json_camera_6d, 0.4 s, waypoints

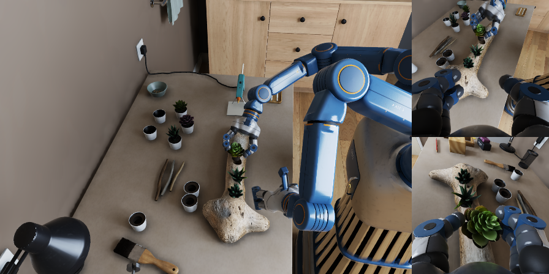R 114 42 1246, -39 91 -14, -92 -36 16, 47, tips 0 -35 116, 15 32 117, -16 38 118. L 189 158 984, -24 -8 97, 95 -22 21, 56, tips 0 40 116, 16 -38 117, -15 -39 117. Camera 1027, -5 -72 -69
{"right": {"position": [0.114, 0.042, 1.246], "rotation": [-0.098, -0.195, -0.976, -0.918, -0.362, 0.165], "gripper": 0.047, "thumb": [0.000, -0.035, 0.116], "index": [0.015, 0.032, 0.117], "middle": [-0.016, 0.038, 0.118]}, "left": {"position": [0.189, 0.158, 0.984], "rotation": [-0.195, -0.972, -0.132, 0.951, -0.220, 0.215], "gripper": 0.056, "thumb": [0.000, 0.040, 0.116], "index": [0.016, -0.038, 0.117], "middle": [-0.015, -0.039, 0.117]}}

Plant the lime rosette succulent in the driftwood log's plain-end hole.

{"right": {"position": [0.116, 0.043, 1.247], "rotation": [-0.109, -0.188, -0.976, -0.919, -0.355, 0.171], "gripper": 0.033, "thumb": [0.000, -0.031, 0.115], "index": [0.015, 0.032, 0.117], "middle": [-0.014, 0.032, 0.117]}, "left": {"position": [0.189, 0.158, 0.984], "rotation": [-0.195, -0.972, -0.133, 0.951, -0.220, 0.215], "gripper": 0.057, "thumb": [0.000, 0.041, 0.116], "index": [0.015, -0.038, 0.117], "middle": [-0.015, -0.039, 0.117]}}
